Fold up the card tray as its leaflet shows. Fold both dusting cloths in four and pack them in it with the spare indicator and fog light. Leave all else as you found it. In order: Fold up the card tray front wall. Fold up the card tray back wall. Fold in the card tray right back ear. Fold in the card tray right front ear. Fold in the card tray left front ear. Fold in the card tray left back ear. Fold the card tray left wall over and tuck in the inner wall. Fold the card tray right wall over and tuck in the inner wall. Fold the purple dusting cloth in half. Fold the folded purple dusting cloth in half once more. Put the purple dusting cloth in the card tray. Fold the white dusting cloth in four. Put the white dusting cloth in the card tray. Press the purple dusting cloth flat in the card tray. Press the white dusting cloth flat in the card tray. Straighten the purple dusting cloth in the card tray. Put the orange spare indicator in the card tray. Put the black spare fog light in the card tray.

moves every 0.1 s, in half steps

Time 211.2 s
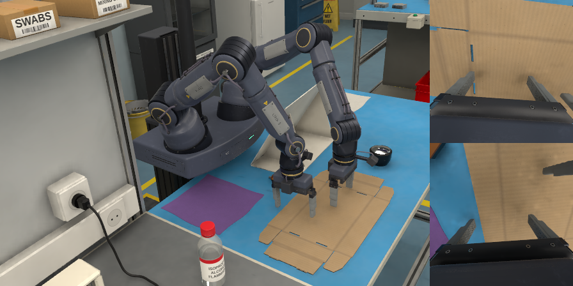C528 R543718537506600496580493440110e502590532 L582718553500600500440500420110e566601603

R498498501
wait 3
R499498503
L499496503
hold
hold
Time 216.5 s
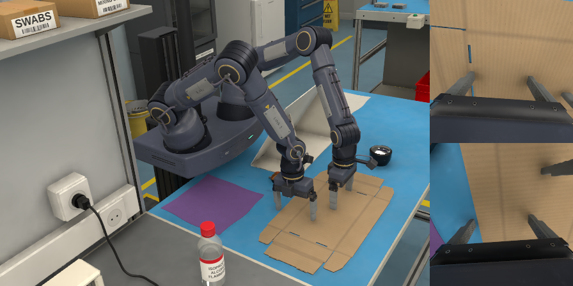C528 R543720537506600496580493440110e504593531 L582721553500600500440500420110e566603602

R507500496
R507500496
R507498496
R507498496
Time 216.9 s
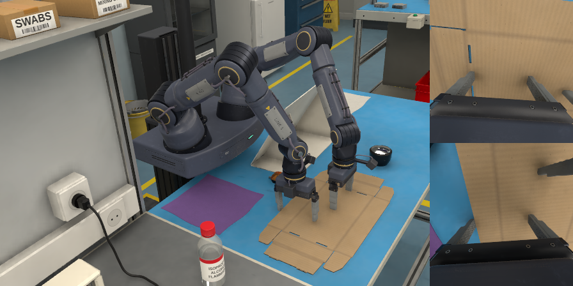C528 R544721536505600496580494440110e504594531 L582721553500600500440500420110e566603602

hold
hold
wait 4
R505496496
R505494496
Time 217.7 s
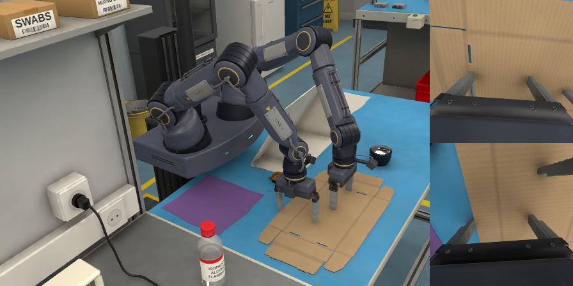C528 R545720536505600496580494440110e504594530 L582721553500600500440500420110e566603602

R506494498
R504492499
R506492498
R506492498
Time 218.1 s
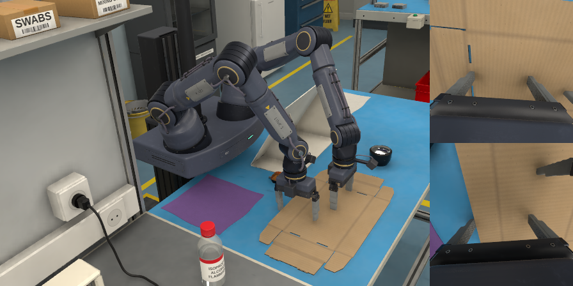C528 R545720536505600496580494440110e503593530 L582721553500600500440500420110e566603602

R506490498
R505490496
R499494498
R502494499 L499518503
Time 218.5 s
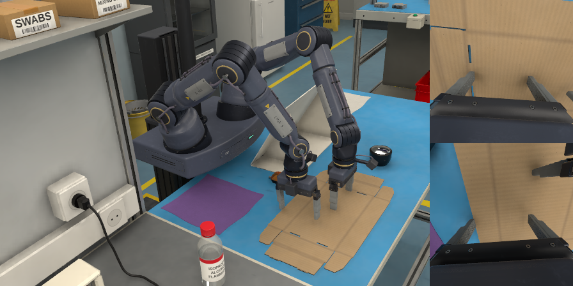C528 R546718535506600496580493440110e503592530 L582721553500600500440500420110e566603602

R504492499
R505492496
R505492496
R507492496
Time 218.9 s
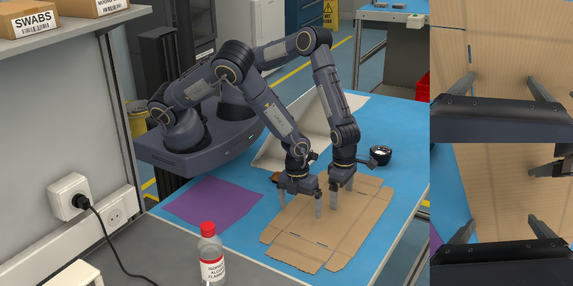C528 R546717534506600495580493440110e502592530 L582721553500600500440500420110e566603602

R507492496
R507490496
R507490496
R507492496
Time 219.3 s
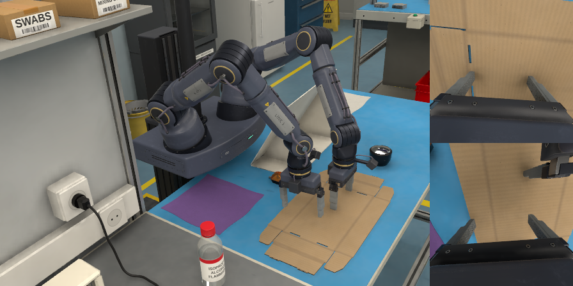C528 R548715533506600496579493440110e501592529 L582721553500600500440500420110e566603602

R507492496
R508492493
R508492493
R509492495
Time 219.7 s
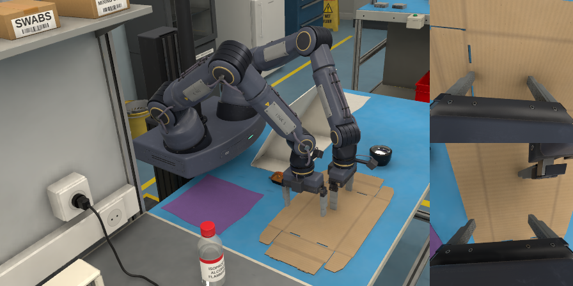C528 R550713532506600495580493440110e500592528 L582721553500600500440500420110e566603602

R507492496
R506494494
R508494493
R511492494
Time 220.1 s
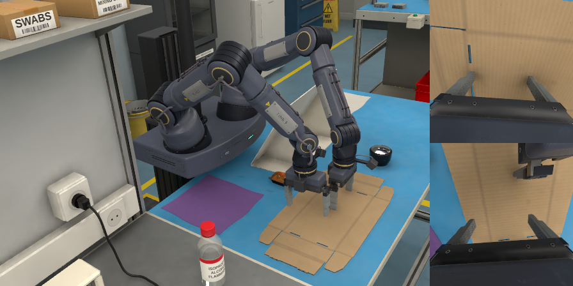C528 R552712530506600496579493440110e500592528 L582721553500600500440500420110e566603602

R509492495
R509494495
R509496495
R507496496
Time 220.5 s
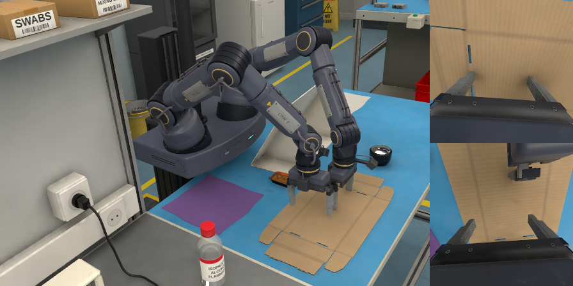C528 R554711529506600496580493440110e500592527 L582721553500600500440500420110e566603602

hold
hold
hold
R497502503
R494504506
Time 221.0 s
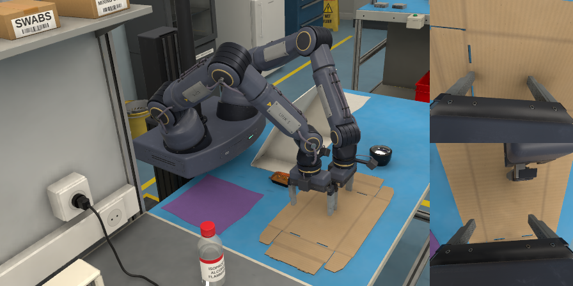C528 R554710529506600496580493440110e500593527 L582721553500600500440500420110e566603602

R490508514501500502500
R484512522
R480516528503500501500
R479516530
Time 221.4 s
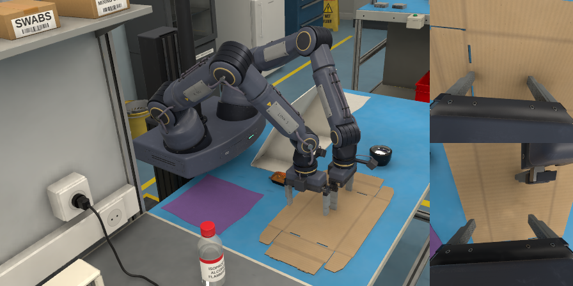C528 R551713533505600496580494440110e501592529 L582721553500600500440500420110e566603602

R477518531503500501500
R477518531
R482522523501500502500
R490524514
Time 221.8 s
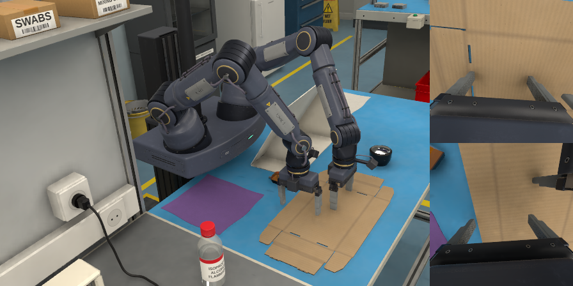C528 R547717539504600497580495440110e503592531 L582721553500600500440500420110e566603602

R496520506
R499512503
hold
hold
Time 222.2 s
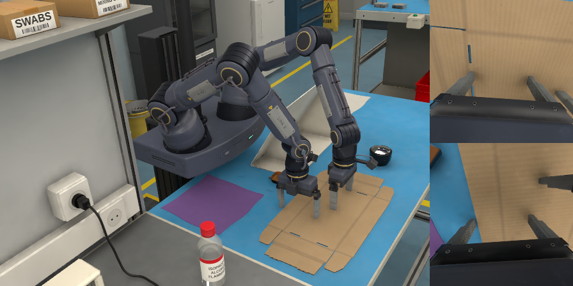C528 R546720539504600497580496440110e505594531 L582721553500600500440500420110e566603602

R500500500
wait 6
R499502503
hold
hold
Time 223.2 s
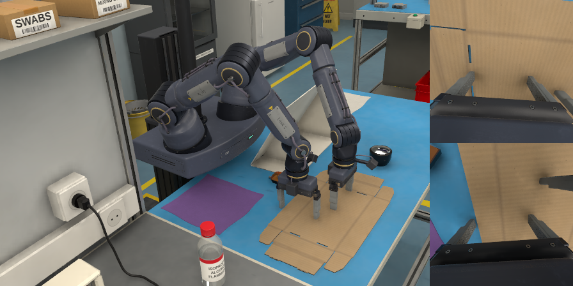C528 R546721539504600497580496440110e506595532 L582721553500600500440500420110e566603602

R500500500
R500502500
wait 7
R500498500
hold
R502500499
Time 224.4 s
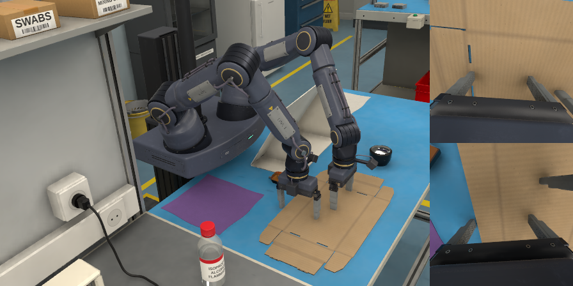C528 R546721539504600498580496440110e506595531 L582721553500600500440500420110e566603602

R502500499
hold
R502500499
hold
R502500499
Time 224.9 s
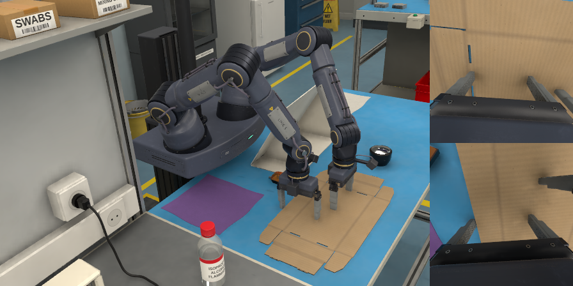C528 R547721539503600498580496440110e506595531 L582721553500600500440500420110e566603602

R503500497
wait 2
R502498499
R504498499
hold
R505498496
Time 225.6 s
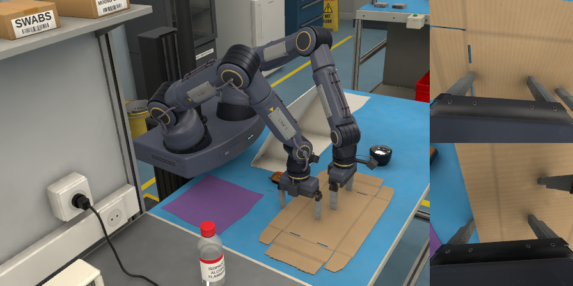C528 R547721539503600498580496440110e506596531 L582721553500600500440500420110e566603602

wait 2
R505498496 L497520503
R507498496
hold
R500500500500500500500
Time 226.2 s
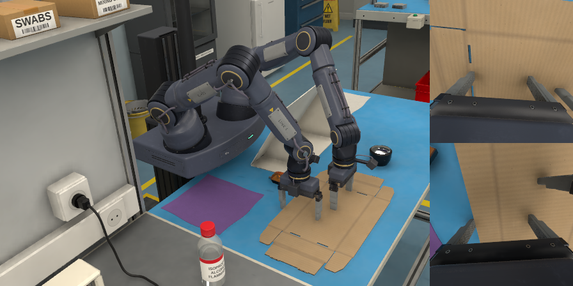C528 R547721539503600498580497440110e506596530 L582721553500600500440500420110e566603602

R500498500499500498500
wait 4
R502498499
hold
R503498497
hold
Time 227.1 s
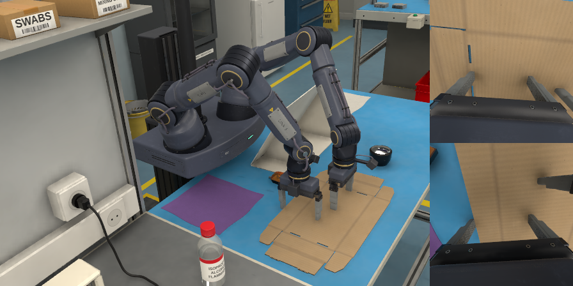C528 R547721539503600498580496440110e505596530 L582721553500600500440500420110e566603602

hold
R505498496
hold
hold
R507498496
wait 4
R507496496
hold
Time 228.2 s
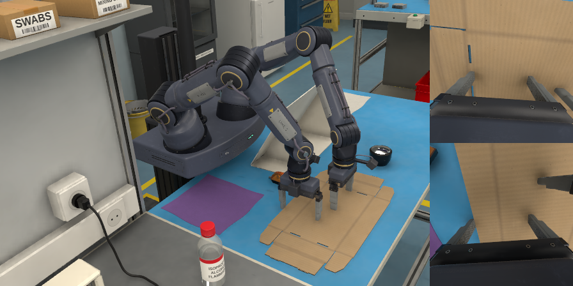C528 R547721538502600498580497440110e505596530 L582721553500600500440500420110e566603602

hold
R505494496
hold
hold
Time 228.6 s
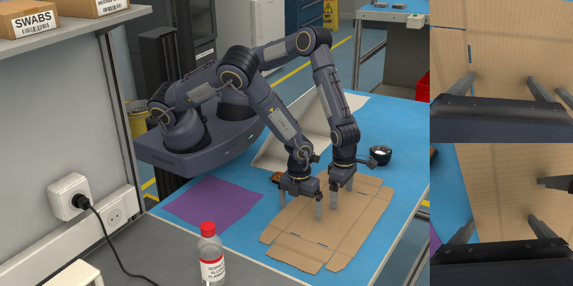C528 R547721538502600498580497440110e505596530 L582721553500600500440500420110e566603602

hold
hold
R507494496
hold
L497520503500502500500
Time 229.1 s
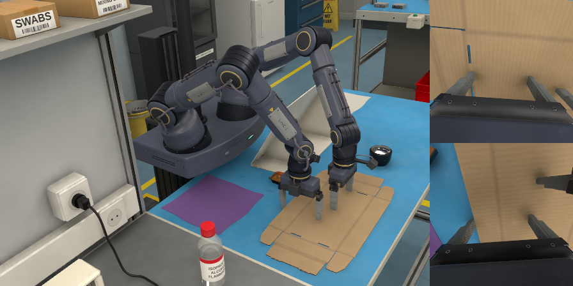C528 R547720538502600498580497440110e505596530 L582721553500600500440500420109e566603602

R506494498
hold
R504494499
hold
R504496499499500498500
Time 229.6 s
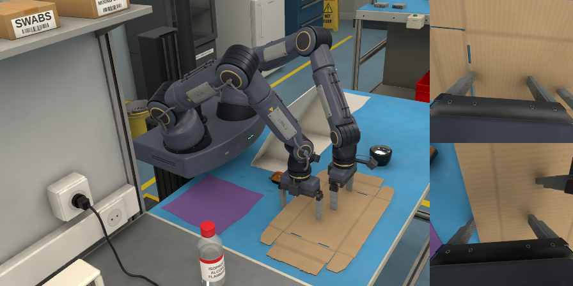C528 R547720538503600498580497440110e505595530 L582721553500600500440500420109e566603602

hold
hold
R504494499
hold
R504492499
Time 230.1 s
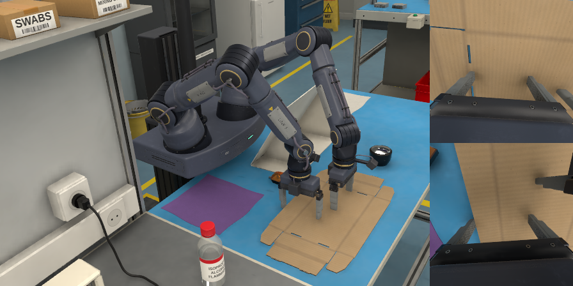C528 R547720538503600498580496440110e505595530 L582721553500600500440500420109e566603602

hold
R506492498
hold
hold
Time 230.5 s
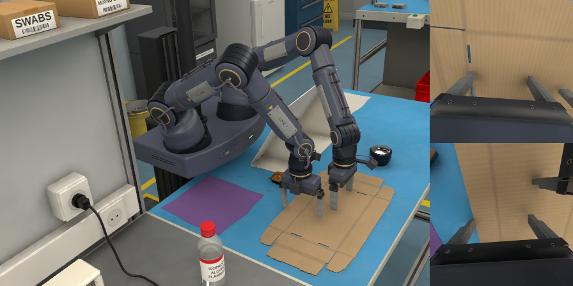C528 R548719538504600498580496440110e504595530 L582721553500600500440500420109e566603602

hold
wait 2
R497496503 L498516505
R498494505499500498493 L498510505502502499500
R497492510497498499500 L499502503504500499500
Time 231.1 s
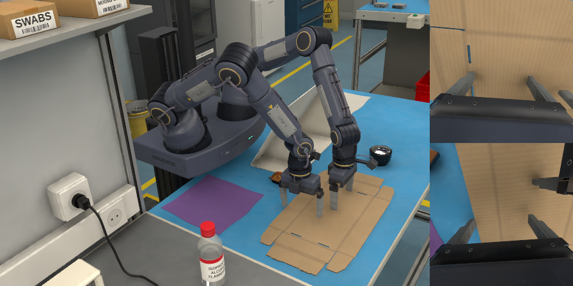C528 R548718538504600497580495440110e504594531 L582721553500600500440500420110e566603602

R494492515497498499485 L500490500505500496500
R495494516 L505484490505500496500
R495498516499500498478 L508482480503500497500
R496500518 L512488473
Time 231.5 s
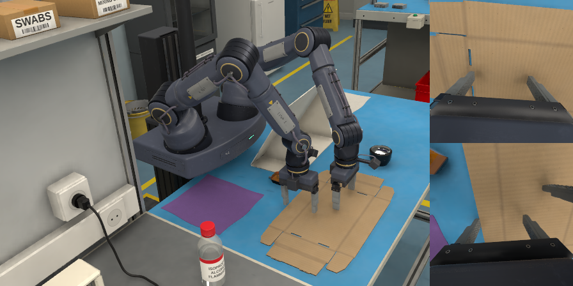C528 R547717541505600497580494441088e505592533 L584718550502600503440504420110e564603600

R498500518500500500493 L513494470
R497500516 L513498470
R495502516500500500492 L515498470
R496502518 L514498468
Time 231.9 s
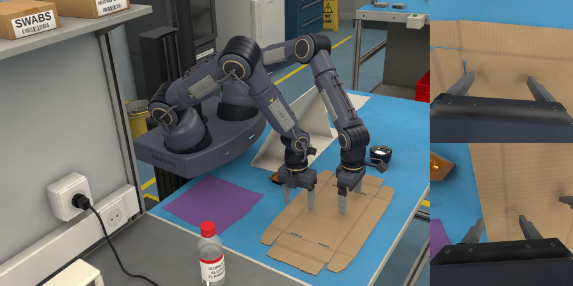C528 R547718545505600497580494441073e506591536 L587718543502600503440504420110e564608598

R498502518500500500497 L513498470
R498508513 L512502473
R497512510 L510504480
R498512505 L505506490
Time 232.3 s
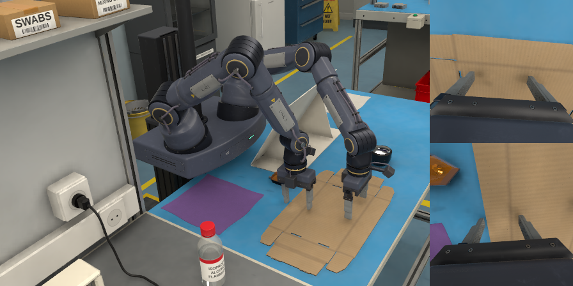C528 R546720547505600497580494441070e508592538 L590718537502600503440504420110e564613595

R499508503 L501506497
hold
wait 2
L497502503
L495508504
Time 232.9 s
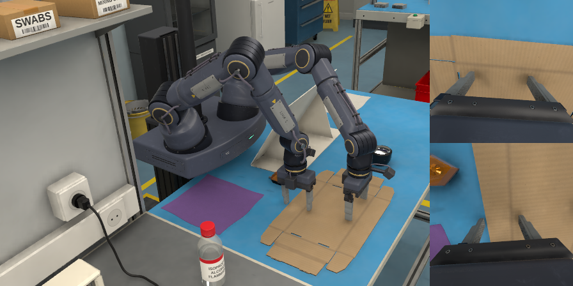C528 R546720547505600497580494441070e509592538 L590719537502600503440504420110e564615595

L495512504
L495512504
L494514506
L492520507502500499500
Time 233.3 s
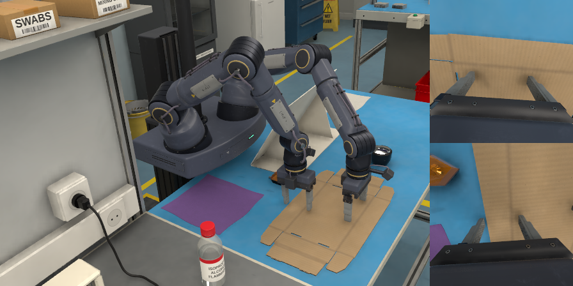C528 R546720547505600497580494441070e509592538 L589721538502600502440503420109e564615595

L491524510
L489528510
L489532512
L487536513
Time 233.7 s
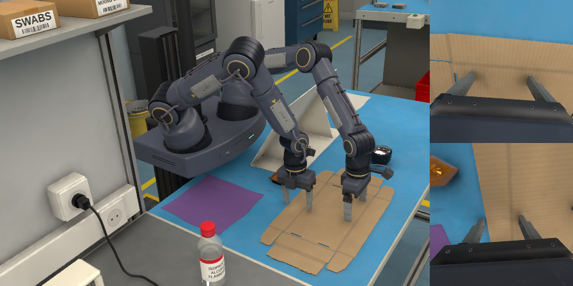C528 R547720547505600497580494441070e509592538 L589721537501600499441500420109e565614595

L487536513
L486538513
L486540513
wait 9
R500500500
R500502500
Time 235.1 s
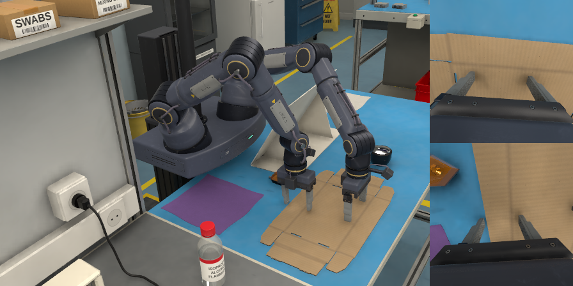C528 R547721547505600497580494441070e509593538 L589721537502600499441500420109e565615595

hold
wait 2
R498502501
hold
R499502498
